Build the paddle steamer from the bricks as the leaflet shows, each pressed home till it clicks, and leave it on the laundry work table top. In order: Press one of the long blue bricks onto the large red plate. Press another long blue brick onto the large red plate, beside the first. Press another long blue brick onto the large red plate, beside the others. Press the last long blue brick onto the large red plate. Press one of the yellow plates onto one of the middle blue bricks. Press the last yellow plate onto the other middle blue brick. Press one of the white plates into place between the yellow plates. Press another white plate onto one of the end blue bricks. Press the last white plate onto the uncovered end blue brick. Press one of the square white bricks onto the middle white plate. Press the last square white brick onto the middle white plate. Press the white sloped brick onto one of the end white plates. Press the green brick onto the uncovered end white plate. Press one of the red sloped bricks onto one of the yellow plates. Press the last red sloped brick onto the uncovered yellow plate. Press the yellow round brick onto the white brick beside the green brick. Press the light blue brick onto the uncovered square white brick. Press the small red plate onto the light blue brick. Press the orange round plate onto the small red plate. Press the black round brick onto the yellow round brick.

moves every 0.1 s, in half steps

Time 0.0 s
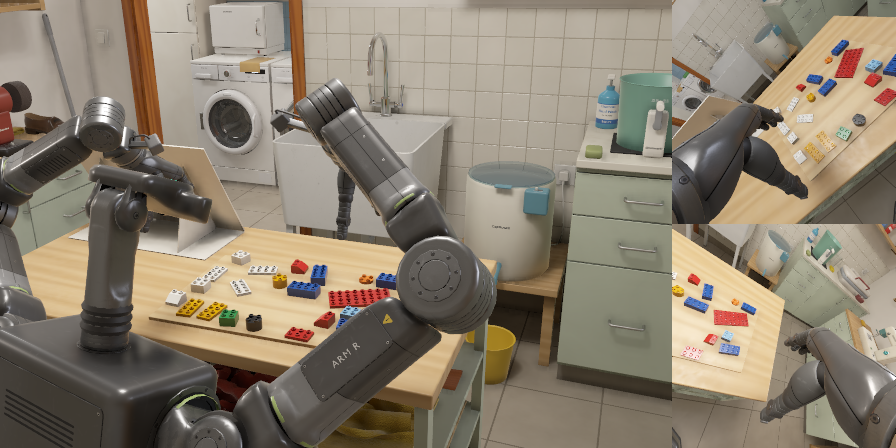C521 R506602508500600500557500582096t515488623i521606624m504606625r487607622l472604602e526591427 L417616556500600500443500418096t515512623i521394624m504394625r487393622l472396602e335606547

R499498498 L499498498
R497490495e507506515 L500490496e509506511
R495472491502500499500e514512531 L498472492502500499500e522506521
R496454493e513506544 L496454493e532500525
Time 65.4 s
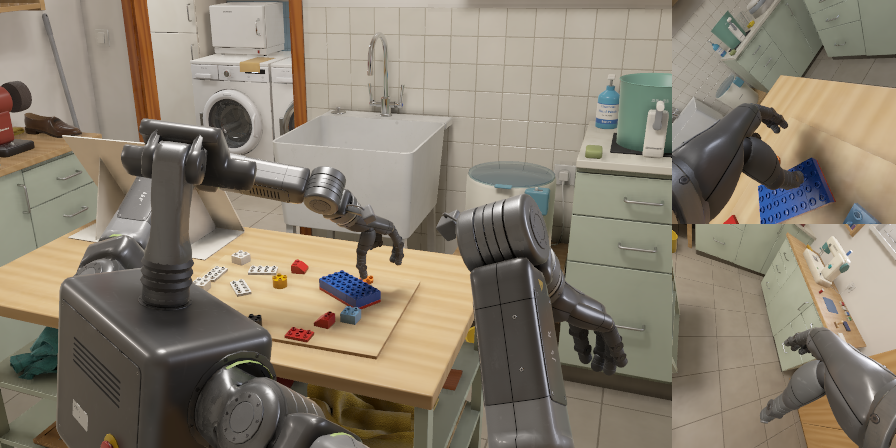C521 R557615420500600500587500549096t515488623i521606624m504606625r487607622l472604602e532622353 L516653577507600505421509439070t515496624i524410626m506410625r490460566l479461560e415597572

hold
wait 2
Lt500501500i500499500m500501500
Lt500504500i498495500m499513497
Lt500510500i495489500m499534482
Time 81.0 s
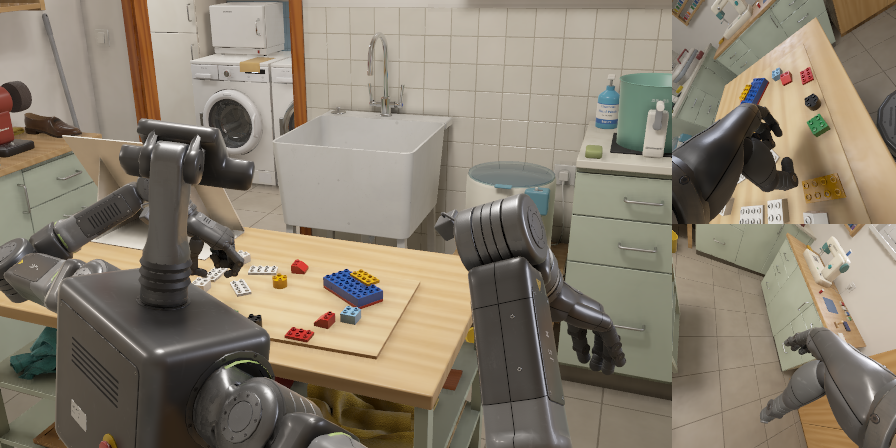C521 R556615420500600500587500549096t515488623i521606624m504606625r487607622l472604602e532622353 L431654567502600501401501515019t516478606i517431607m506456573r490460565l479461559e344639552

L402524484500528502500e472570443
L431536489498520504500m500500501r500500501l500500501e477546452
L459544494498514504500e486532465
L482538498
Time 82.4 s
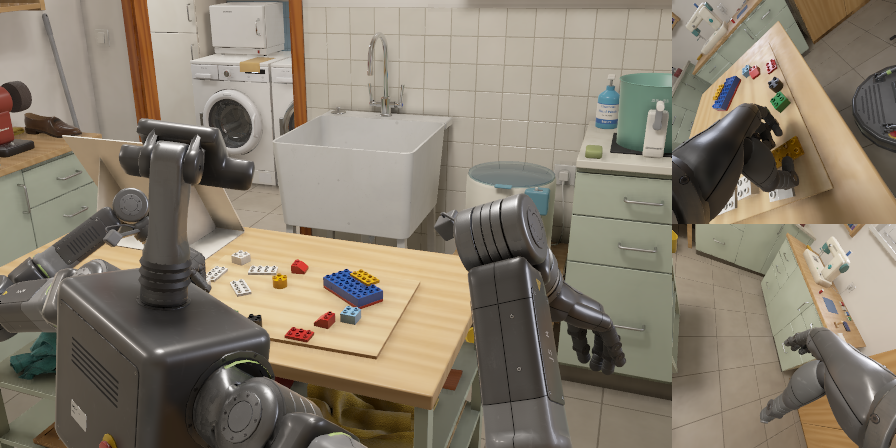C521 R556615420500600500587500549096t515488623i521606624m504606625r487607622l472604602e532622353 L418667565500600500404500529020t517478606i517428608m506456574r490460566l479461559e338653539

L504532502
L502526502
L500514502
Lt500498500i500503499e502508498
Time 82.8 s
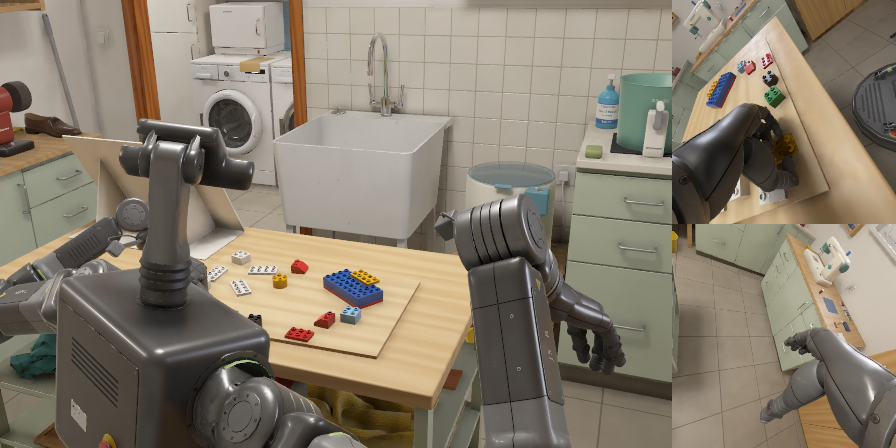C521 R556615420500600500587500549096t515488623i521606624m504606625r487607622l472604602e532622353 L418671565500600500404500529020t517478606i517428608m506456574r490460566l479461559e337653537

L500500500t500495500i500505499
Li500505500
Li500505500
Lt500501500i500501500
Lt500499499i500503499m500500499r500500499l500500499
Lt501496498i501505497m500500497r500500497l501500497
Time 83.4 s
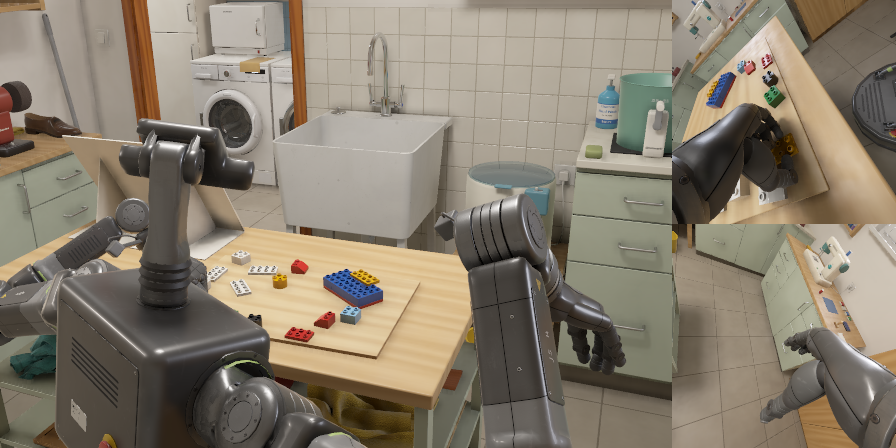C521 R556615420500600500587500549096t515488623i521606624m504606625r487607622l472604602e532622353 L418671565500600500404500529016t517476606i517433608m506456574r490460566l479461559e337654537

Lt501495498
Lt500493498i501507497m500500497r500500497l501499497
Lm500500497r500500497
Lt500494498m500500497r500500497l500500498
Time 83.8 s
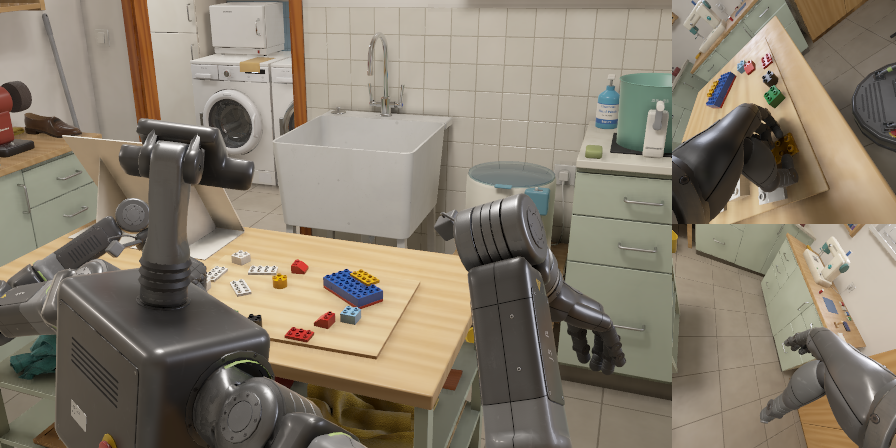C521 R556615420500600500587500549096t515488623i521606624m504606625r487607622l472604602e532622353 L418671565500600500404500529015t517475606i517433607m506456570r490460562l479460556e337654537

Lm500500497r500500497l500500498
hold
Lm500500497r500499497l500499498
hold
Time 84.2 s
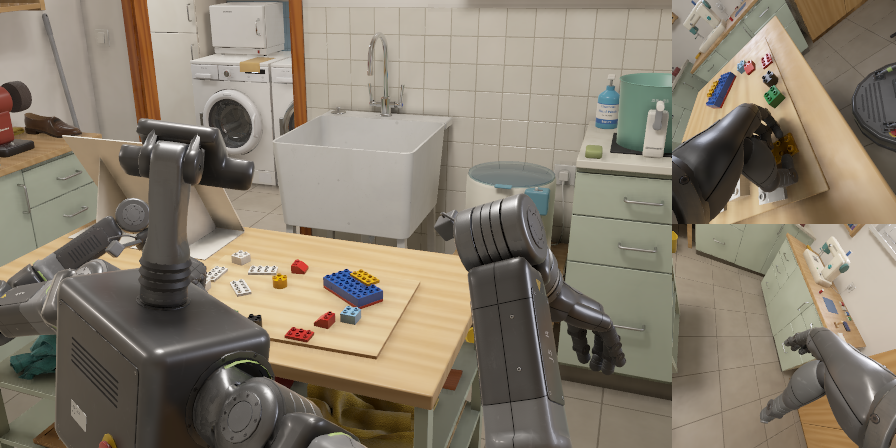C521 R556615420500600500587500549096t515488623i521606624m504606625r487607622l472604602e532622353 L418671565500600500404500529015t517475607i517433607m506456566r491459558l479459553e337654537

L504502502m500500497l500499498
Lm500499498r499499499
hold
L502502502
Lm500499499r500499499
hold
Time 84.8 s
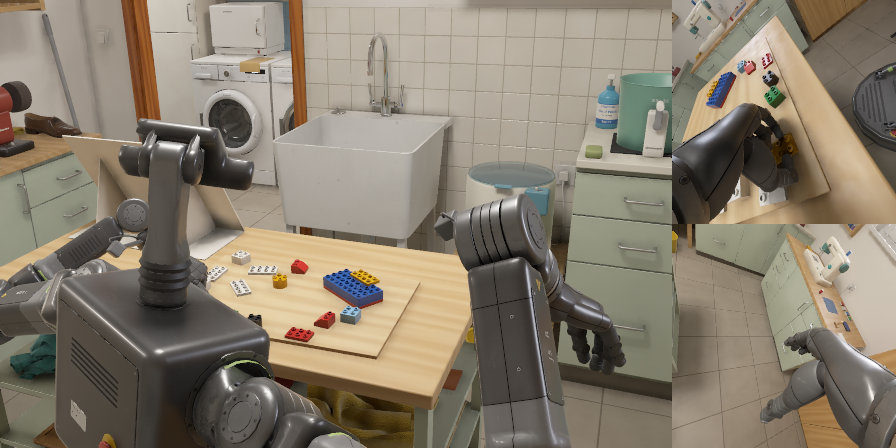C521 R556615420500600500587500549096t515488623i521606624m504606625r487607622l472604602e532622353 L418671565500600500404500529016t517475606i517433607m506455563r490458556l478459551e337654537

L500490502
L500470500
L508446501498498500500
L518430502498494500500e516472539
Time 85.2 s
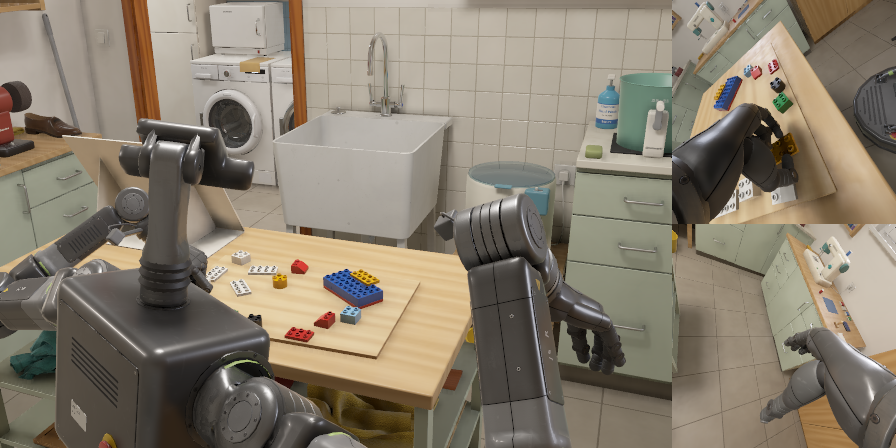C521 R556615420500600500587500549096t515488623i521606624m504606625r487607622l472604602e532622353 L419664565500600500404500528016t517475607i517433607m506454563r490458556l478459551e338651540

L545434506500486500500e523460550
L583454510500476500500e530442561
L610478513500468500500
L620492514500464500500
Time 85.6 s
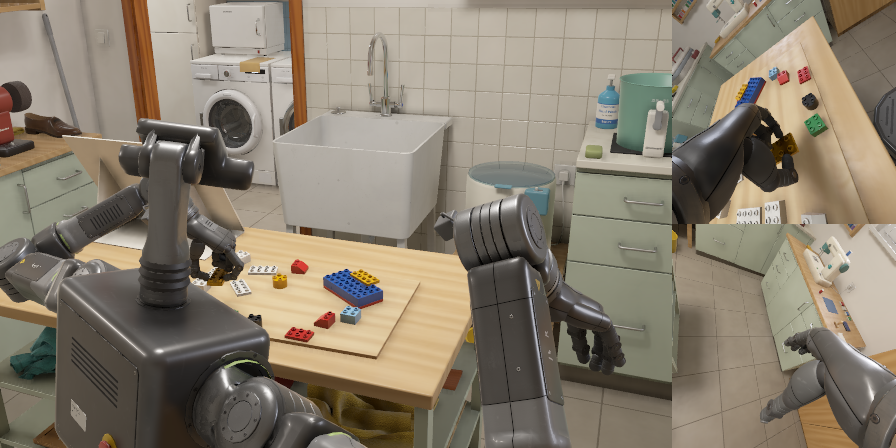C521 R556615421500600500587500549096t515488623i521606624m504606625r487607622l472604602e532622352 L437655567500600500400500509016t517475607i517433607m506454563r490458556l478459551e344639552

L618498514500460498500
L618500512500458498500
L620500512502458498500
L620500514502458498500
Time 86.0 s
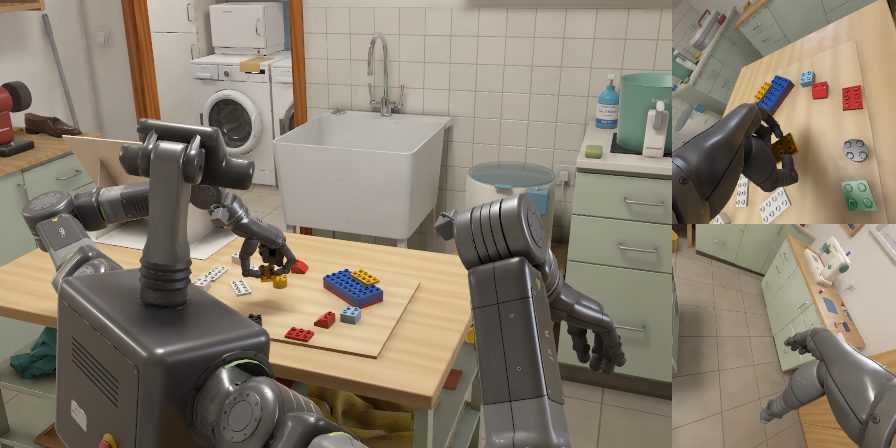C521 R556615421500600500587500549096t515488623i521606624m504606625r487607622l472604602e532621353 L463655570499600499402499479016t517475607i517433607m506454563r490458556l478459551e359620565

L618500514502458498500e607410541
L618500512502460498500
L612500513502466498500
L600504512500472498500
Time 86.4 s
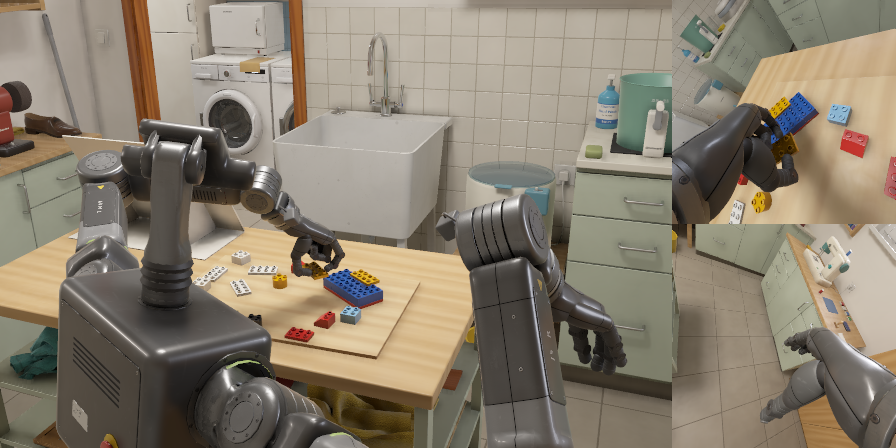C521 R556615421500600500587500549096t515488623i521606624m504606625r487607622l472604602e532622353 L487656573499600499411499454016t517475607i517433607m506454563r490458556l478459551e384603573

L579512510500478498500
L553524507502484498500
L529530505502488498500
L508524503e514502503
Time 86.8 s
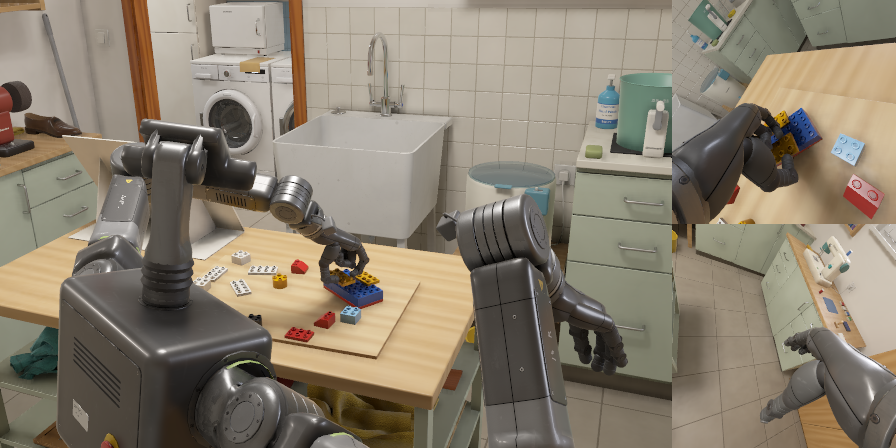C521 R557615421500600500587500549096t515488623i521606624m504606625r487607622l472604602e532622353 L498661574500600499417500445016t517475607i517433607m506454563r490458556l478459551e399600574

L498514502e504498500
hold
hold
hold
L498498500
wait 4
L496496498
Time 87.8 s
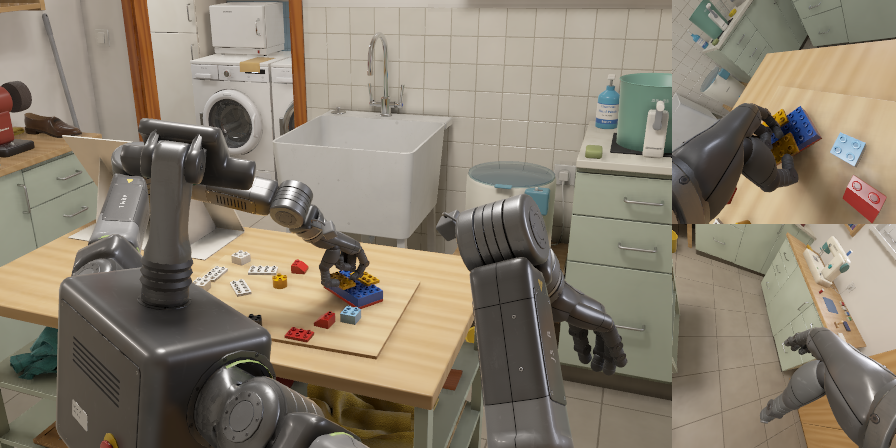C521 R556615421500600500587500549096t515488623i521606624m504606625r487607622l472604602e532621352 L498662574500600500417500445016t517475607i517433607m506454563r490458556l478459551e400600574

hold
hold
hold
L496504500498498500500
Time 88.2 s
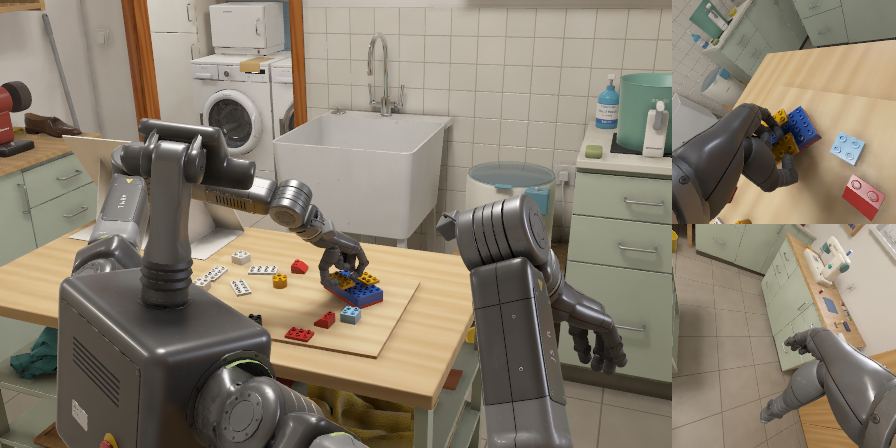C521 R556615421500600500587500549096t515488623i521606624m504606625r487607622l472604602e532621353 L497662574500600500417500445016t517475607i517433607m506454563r490458556l478459551e399600574

L496508500496498500500
L496510500
L498508500498500500500t499493497i501507498r500499499
hold
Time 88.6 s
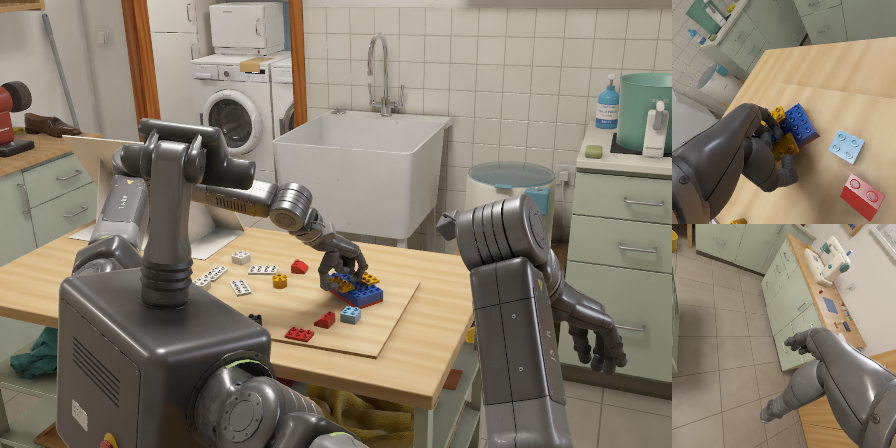C521 R556615421500600500587500549096t515488623i521606624m504606625r487607622l472604602e532621353 L497664574500600498417499444016t517475607i517433608m506454563r490457556l478459551e399601574

L498500498
hold
hold
hold
L498498500502498500500
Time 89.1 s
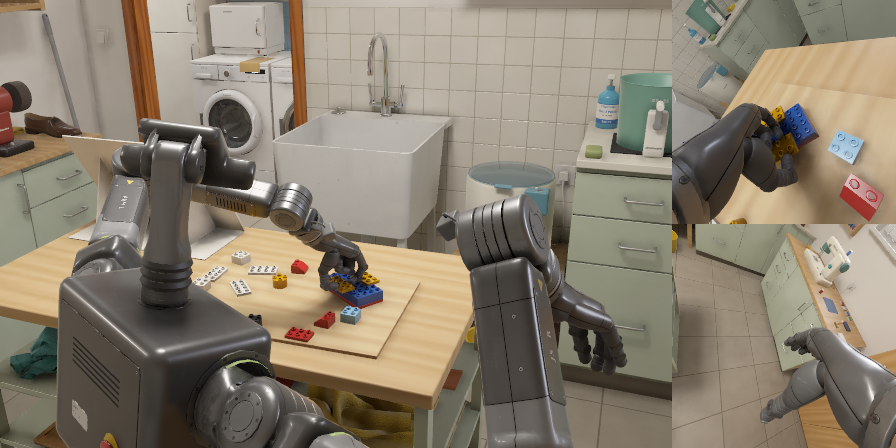C521 R556615421500600500587500549096t515488623i521606624m504606625r487607622l472604602e532621353 L497664574500600498417499444016t517474607i517432608m506454563r490457556l478459551e399601574

hold
L498498498502498500500
hold
hold
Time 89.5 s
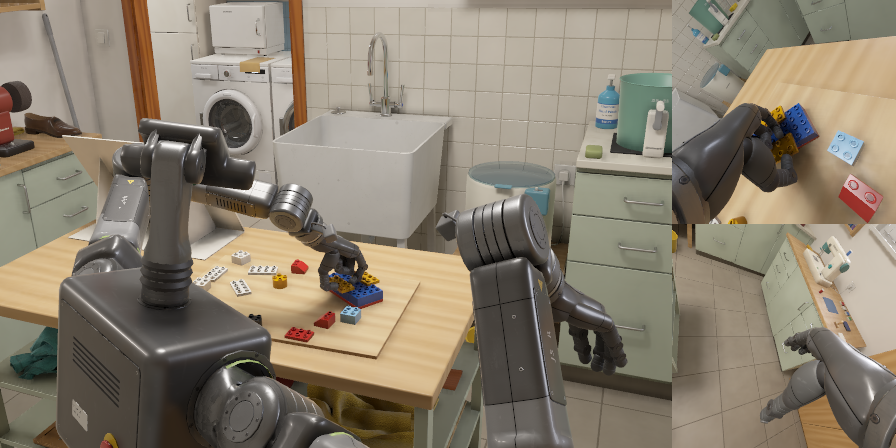C521 R556615421500600500587500549096t515488623i521606624m504606625r487607622l472604602e532621352 L497664573500600499418499443016t516474607i517432608m506454563r490457556l478459551e400601574

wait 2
L498500500
L498502500t500496498i501506498
L498500500t500498499i500502499
L498496500t500501500i500499500
L498490500t500502500
L498484500t500503500i500498500
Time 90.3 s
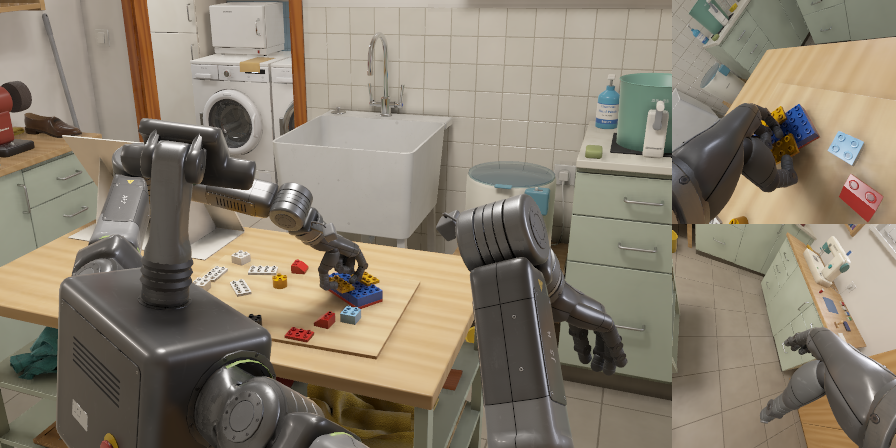C521 R557615421500600500587500549096t515488623i521606624m504606625r487607622l472604602e532621353 L497663574500600499418499443018t516476606i517432608m506454563r490457556l478459551e400600574

L498480500t499506500i499493500m500501504r500501504l500500502
L496478500502500500500t499511503i498489502m500502507l500501503
L484482498t498510506i498488507m500502507r500502507l500502506
L471488495502500500500t499507505i499492506m500500506
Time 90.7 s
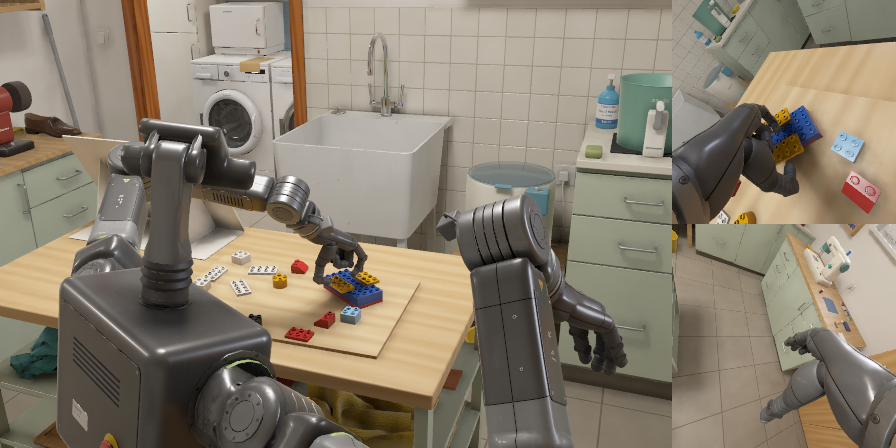C521 R557615421500600500587500549096t515488623i521606624m504606625r487607622l472604602e532621352 L495660573500600500418500443034t515487611i515418613m506457570r490459562l478460556e398600574

L465494495m500500505r500500503l500500503
L467498495t500502502r500500502l501500502
L478500496r500500502
L492500499
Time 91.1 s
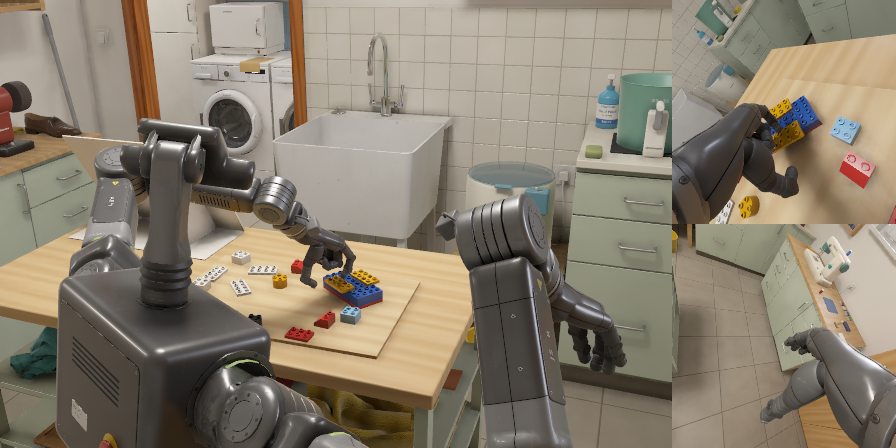C521 R556615421500600500587500549096t515488623i521606624m504606625r487607622l472604602e532621353 L490659572500600500418501443038t515490614i515417615m506457574r490459565l479461559e392601574

Lr500500501l500500501
hold
hold
hold
L498506500
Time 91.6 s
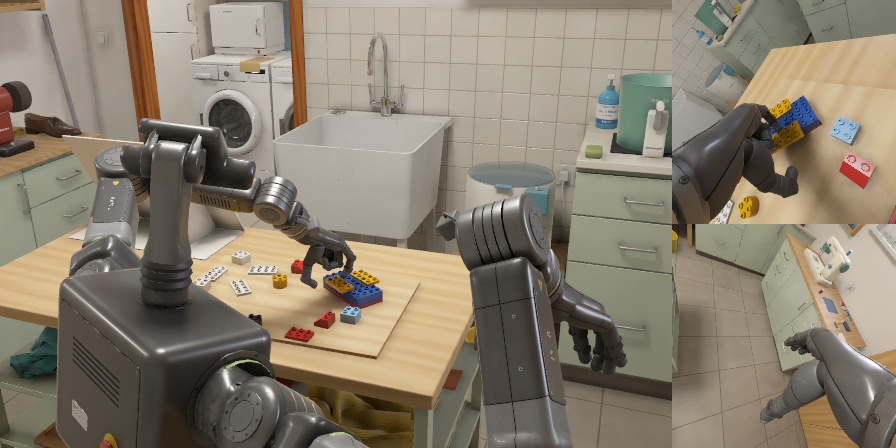C521 R556615421500600500587500549096t515488623i521606624m504606625r487607622l472604602e532621353 L490659573500600500418500443038t515490614i515417615m506457574r490459565l479461559e392601574

L498518500
L498528500
L496530498
L494528499
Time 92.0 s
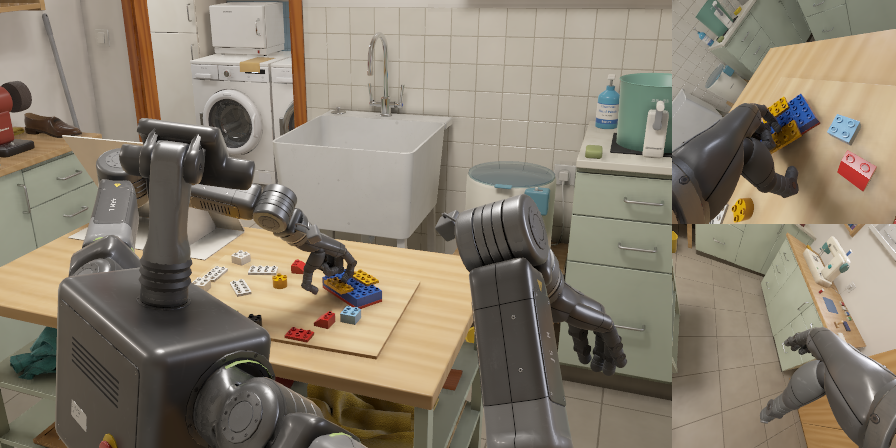C521 R556615420500600500587500549096t515488623i521606624m504606625r487607622l472604602e532621352 L490663573502600501418502443038t515490614i515417613m506457574r490459566l479461559e392603574

L494522501i500500502
L496522500
L496524500i500500503
L494526501
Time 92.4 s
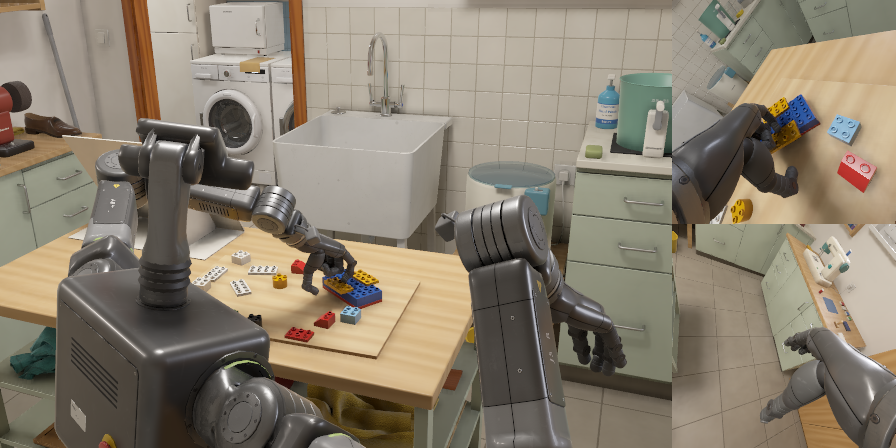C521 R556615420500600501587500549096t515488623i521606624m504606625r487607622l472604602e532621352 L490663573503600502418504443037t514490614i515417613m506457574r490459566l479461559e392603574

Li501499504
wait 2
Li501499504
L496528500
Li501498504
L494530499i501498504
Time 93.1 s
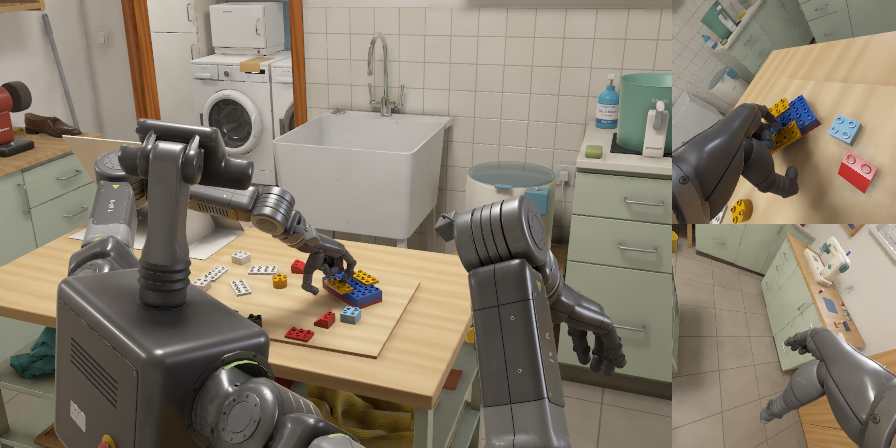C521 R556615420500600501587500549096t515488623i521606624m504606625r487607622l472604602e532622352 L490663573504600502418505443037t514490614i515418614m506457574r490459566l479461559e392604575

Li501497505
hold
hold
hold
